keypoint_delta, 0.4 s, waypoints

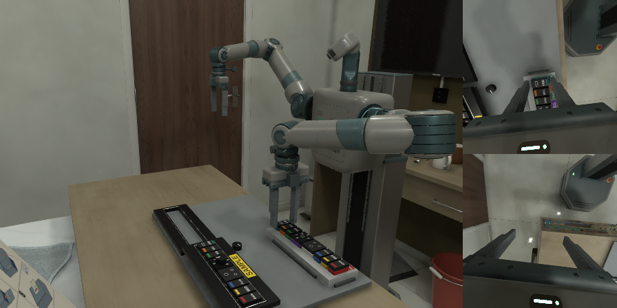R -57 290 1709, 0 100 0, 40 0 -92, 128. L 156 483 953, 0 100 1, 90 -1 44, 56. Base. Camera 545, 0 28 96, 100 -1 0

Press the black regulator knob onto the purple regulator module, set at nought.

R500500500 L467480482486501518513500480 B500500500
